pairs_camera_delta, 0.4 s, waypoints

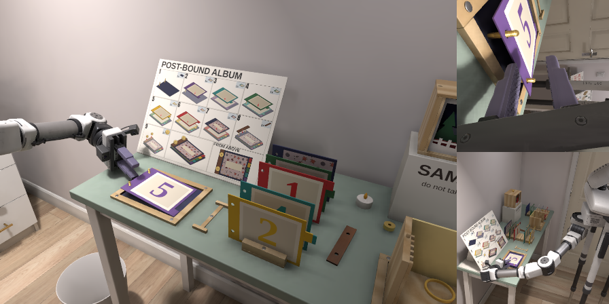R -248 45 794, 68 55 -48, 22 -78 -58, 29. Base. Camera 468, 1 -88 -48

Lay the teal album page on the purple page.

position x=-2 y=-10 z=-4 | base forward=+0 left=+0 turn_left=+0.0
